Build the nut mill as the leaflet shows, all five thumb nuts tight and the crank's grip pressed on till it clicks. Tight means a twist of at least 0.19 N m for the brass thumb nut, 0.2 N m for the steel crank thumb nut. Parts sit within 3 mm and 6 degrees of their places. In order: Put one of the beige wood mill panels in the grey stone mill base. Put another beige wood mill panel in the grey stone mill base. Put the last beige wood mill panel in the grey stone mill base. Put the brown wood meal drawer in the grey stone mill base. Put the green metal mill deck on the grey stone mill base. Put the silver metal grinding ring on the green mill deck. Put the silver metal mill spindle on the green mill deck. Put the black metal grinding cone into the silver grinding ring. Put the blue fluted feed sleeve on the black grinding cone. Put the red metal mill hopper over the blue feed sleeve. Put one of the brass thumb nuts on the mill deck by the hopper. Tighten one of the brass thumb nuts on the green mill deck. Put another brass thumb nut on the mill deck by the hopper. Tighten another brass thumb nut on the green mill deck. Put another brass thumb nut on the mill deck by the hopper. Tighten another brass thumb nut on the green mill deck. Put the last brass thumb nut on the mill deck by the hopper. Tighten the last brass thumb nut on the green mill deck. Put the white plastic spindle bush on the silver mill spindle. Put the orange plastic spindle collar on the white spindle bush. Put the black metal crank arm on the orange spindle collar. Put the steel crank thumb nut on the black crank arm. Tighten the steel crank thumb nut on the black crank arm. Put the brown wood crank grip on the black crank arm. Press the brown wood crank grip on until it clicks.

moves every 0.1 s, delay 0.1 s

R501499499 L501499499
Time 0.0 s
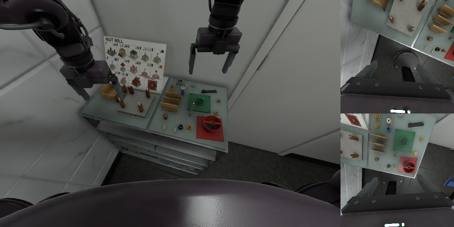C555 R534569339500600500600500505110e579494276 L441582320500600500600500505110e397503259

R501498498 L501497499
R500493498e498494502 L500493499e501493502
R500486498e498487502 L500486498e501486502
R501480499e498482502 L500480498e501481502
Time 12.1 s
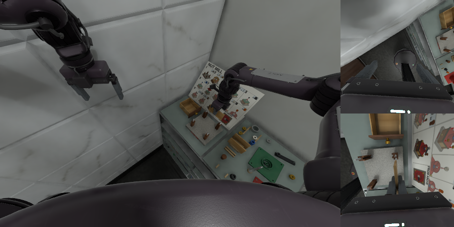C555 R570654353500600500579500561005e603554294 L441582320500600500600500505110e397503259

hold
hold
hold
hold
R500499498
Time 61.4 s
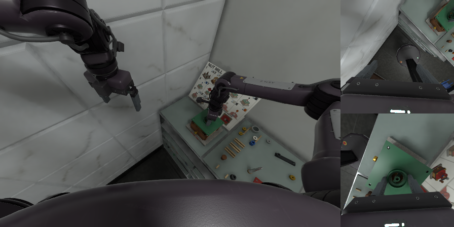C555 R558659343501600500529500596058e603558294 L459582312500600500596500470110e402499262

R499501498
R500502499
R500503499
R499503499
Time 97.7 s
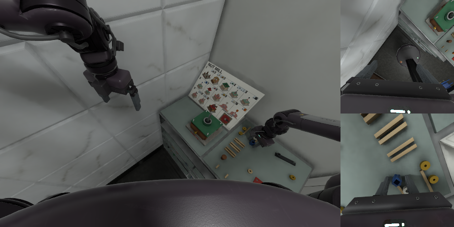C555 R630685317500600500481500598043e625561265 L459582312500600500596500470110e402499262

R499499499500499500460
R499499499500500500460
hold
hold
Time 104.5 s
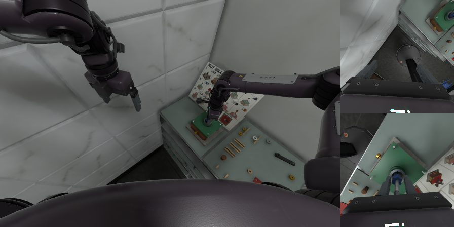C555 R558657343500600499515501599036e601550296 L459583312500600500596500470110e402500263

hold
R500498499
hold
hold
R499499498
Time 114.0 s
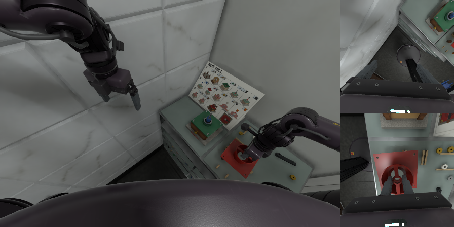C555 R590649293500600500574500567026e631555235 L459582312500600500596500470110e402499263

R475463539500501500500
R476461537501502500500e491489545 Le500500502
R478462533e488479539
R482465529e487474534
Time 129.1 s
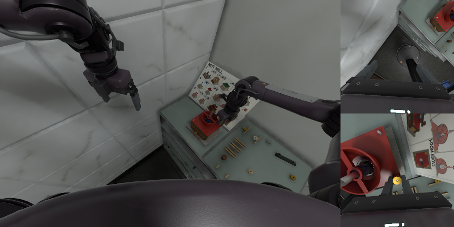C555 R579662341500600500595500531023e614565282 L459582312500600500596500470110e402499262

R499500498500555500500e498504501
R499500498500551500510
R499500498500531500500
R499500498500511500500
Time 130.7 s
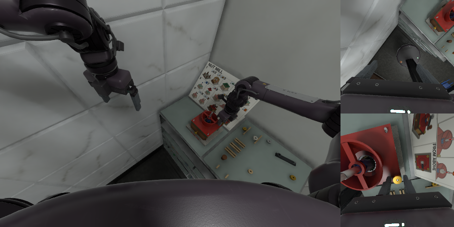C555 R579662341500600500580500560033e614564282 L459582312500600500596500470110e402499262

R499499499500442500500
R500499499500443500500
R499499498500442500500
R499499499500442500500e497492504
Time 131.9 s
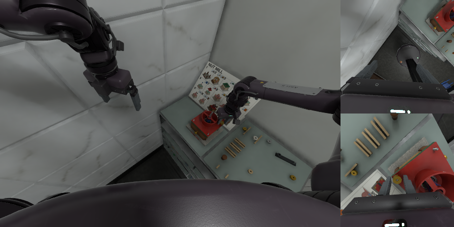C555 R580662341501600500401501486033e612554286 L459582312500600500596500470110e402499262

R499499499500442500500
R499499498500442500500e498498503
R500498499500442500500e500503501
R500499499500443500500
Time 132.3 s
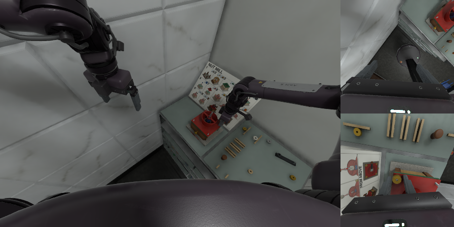C555 R579662341500600500447500415033e611551287 L459582312500600500596500470110e402499262

R500499499500443500500
R499499499500446500466
R499499499500467500500
R499499499500489500500
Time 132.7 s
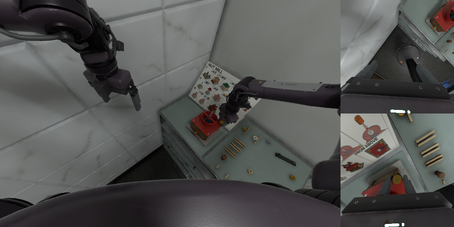C555 R579662341500600500529500404033e610550288 L459582312500600500596500470110e402499262

hold
hold
hold
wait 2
R500499499500524500500
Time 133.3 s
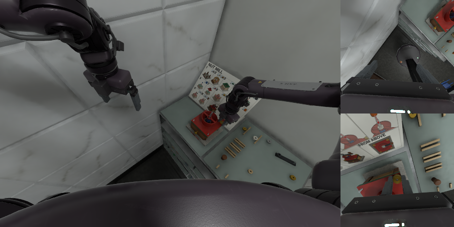C555 R579662341500600500538499408023e610549288 L459582312500600500596500470110e402499262

R500499499500548500500
R500499499501557500500
R500499499501558500500
R499499498500558500500
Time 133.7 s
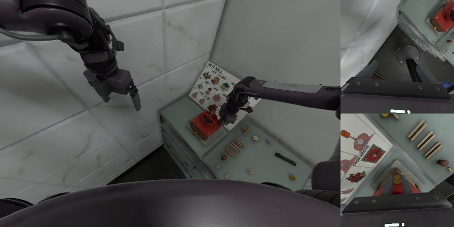C555 R579662341500600500482500402023e612552286 L459582312500600500596500470110e402499262

R499499498500557500500
R499499498500558500500e500508500
R499499498500558500500
R499499498500558500500
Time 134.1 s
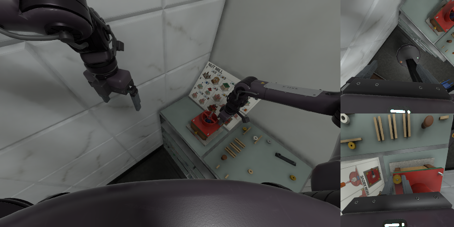C555 R579662341500600500413500451023e613556284 L459582312500600500596500470110e402499262

R499499498500557500500
R499499498500557500500e498506502
R499499498500558500500
R499499498500558500500
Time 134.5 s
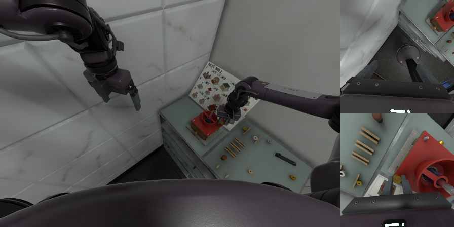C555 R579662341500600500407500536023e614560283 L459582312500600500596500470110e402499262

R499499498500558500500
R498499498500558500500
R498499498500557500500e497505503
R498499498500557500500
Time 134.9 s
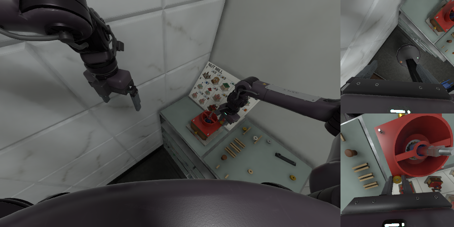C555 R580662341500600500468500595023e614563282 L459582312500600500596500470110e402499262

R498499498500558500500
R498499499500558500500
R498499499500558500500
R498499499500558500500
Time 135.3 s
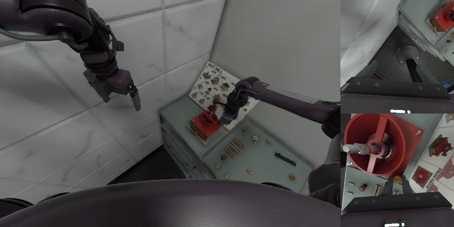C555 R579662341500600500552500585023e614566281 L459582312500600500596500470110e402499262

R499499499500558500500e498504501
R499499499501558500500
R499499499501557500500
R499499499500557500500
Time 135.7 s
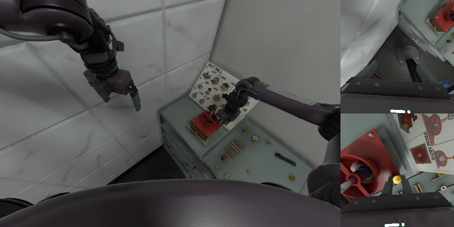C555 R580662341500600500599500514023e614568281 L459582312500600500596500470110e402499263

R499499499500554500510
R499499499500534500500
R499499499500512500500
hold
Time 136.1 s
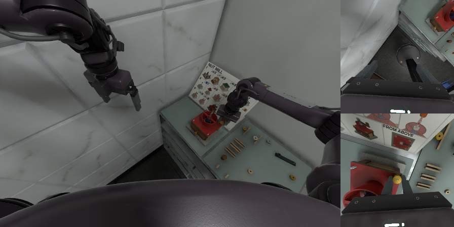C555 R579662341500600500584500445023e614571280 L459582312500600500596500470110e402499263

hold
hold
R499499499500496500500
R499499499500475500500e499495503
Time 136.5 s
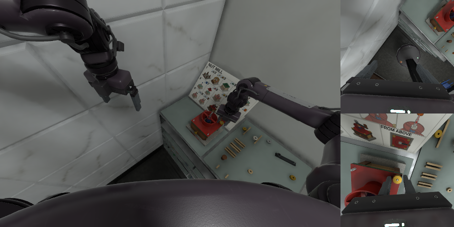C555 R579662341500600500583500444033e614571280 L459582312500600500596500470110e402499263

R500499499500453500500
R500499499500444500500
R499499498500443500500
R499499498500443500500e498493505
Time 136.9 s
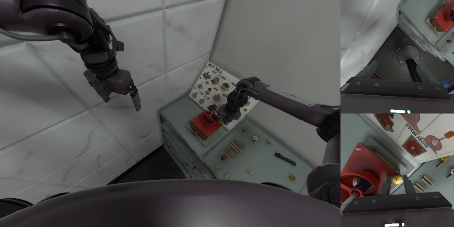C555 R580662341500600500600500499033e614569281 L459582312500600500596500470110e402499263

R499499499500443500500
R499499499501442500500
R499499499500442500500
R500499499500442500500
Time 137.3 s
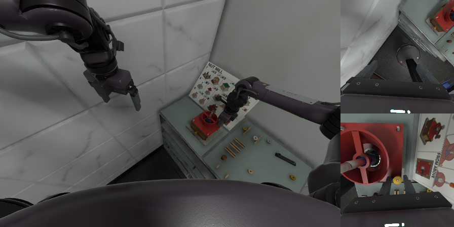C555 R579662341500600500565500576033e614566281 L459582312500600500596500470110e402499262

R499499499500443500500e498492504
R500498499500443500500
R499498499500442500500
R499499498500442500500
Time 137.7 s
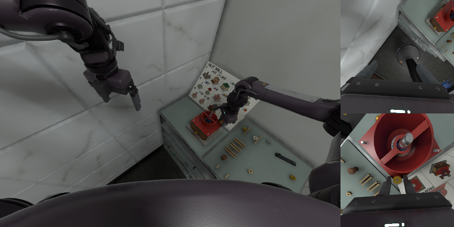C555 R579662341500600500483500599033e614563282 L459582312500600500596500470110e402499262

R499499499500442500500e496492506
R499499499500442500500
R499499499501443500500
R499500498500443500500
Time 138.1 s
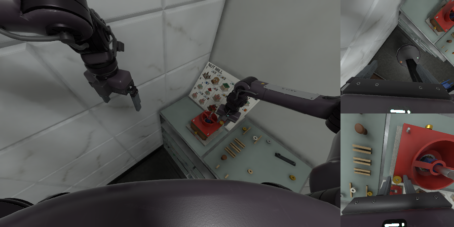C555 R579662341500600499413501550033e613560284 L459582312500600500596500470110e402500263

R500499499500442500500
R499498500500442501500e496492506
R499499498500443500500
R500499499500443500500
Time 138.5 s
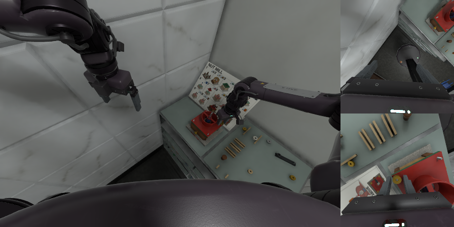C555 R579662341500600500406500465033e613557285 L459582312500600500596500470110e402499263

R500499499500442500500
R499499499500442500500e495491507
R499499498500443500500
R499499499500442500500
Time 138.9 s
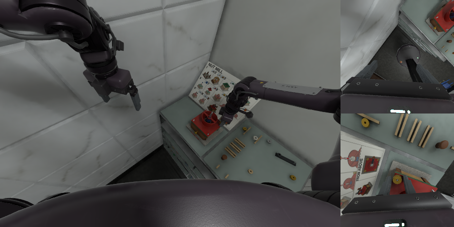C555 R579662341500600500466500406033e612553286 L459582312500600500596500470110e402499262

R500499499500446500467
R499498499500467500500
R499499498500488500500
Re496496504
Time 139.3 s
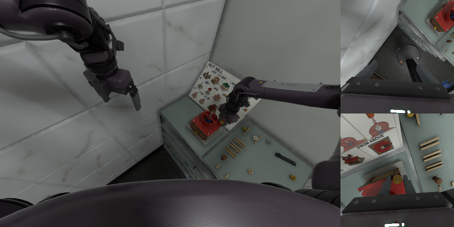C555 R579662341500600500537500407033e611550287 L459582312500600500596500470110e402499262

R500499499
hold
hold
hold
hold
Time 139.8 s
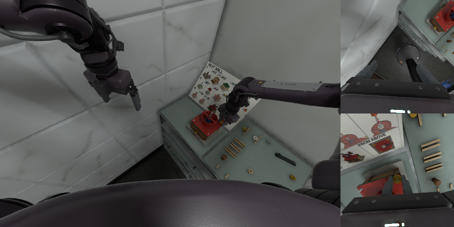C555 R579662341500600500539500408023e610549288 L459582312500600500596500470110e402499262

hold
R501500499
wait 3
R501500499500525500500
R501500499500549500500
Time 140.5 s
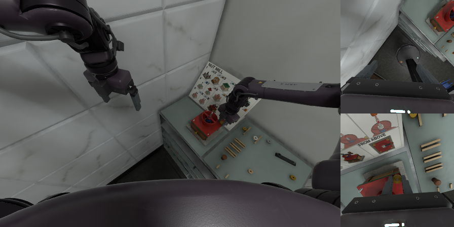C555 R580662341500600500534500406023e611549288 L459582312500600500596500470110e403499263

R501500499500557500500
R501500499500558500500
R501500499500559500500
R501500498500558500500
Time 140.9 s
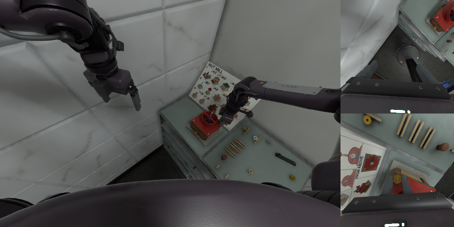C555 R580662341500600500451500413023e612554286 L459582312500600500596500470110e403499263

R501500498500558500500
R500500498500558500500e499505501
R500500498500558500500
R500500498500558500500
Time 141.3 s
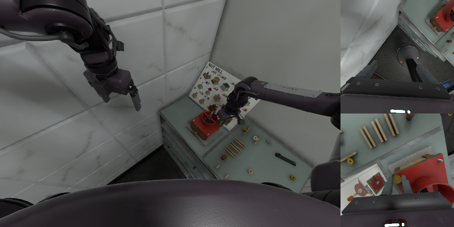C555 R580662341500600500402500481023e613557284 L459582312500600500596500470110e402499262

R500500498500558500500
R500500498500558500500
R500500498500558500500
R500500498500558500500
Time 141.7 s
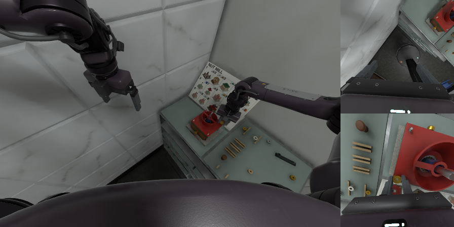C555 R580662341500600500423500564023e614561283 L459582312500600500596500470110e402499262

R499500498500558500500e498504502
R499500498500557500500
R499500498500557500500
R499500499500558500500
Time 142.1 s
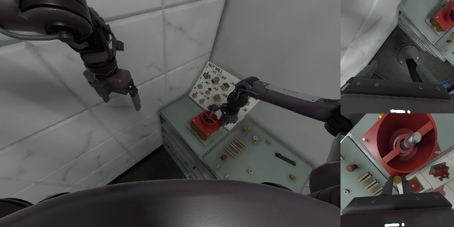C555 R580662341500600500500500600023e614563282 L459582312500600500596500470110e402499262

R499500499500558500500
R499500499500558500500
R499500499500558500500
R499500499500557500500e498504501
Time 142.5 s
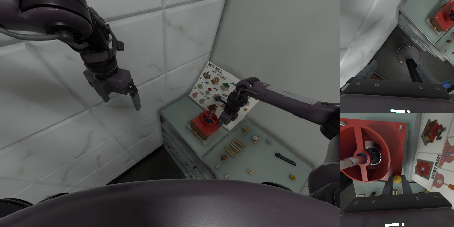C555 R580662341500600500577500564023e614567281 L459582312500600500596500470110e402499263

R499500499500558500500
R500500500500558500500
R500500500500558500500
R500500500500554500510
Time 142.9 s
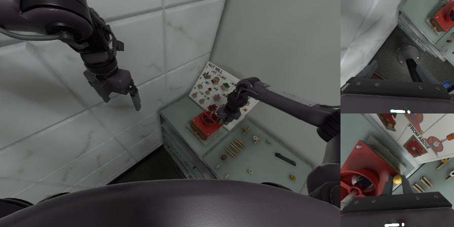C555 R580662341500600499598500482023e614569281 L459582312500600500596500470110e403499263

R500500500500533500500
R500500499501512500500
hold
R500498499500495500500
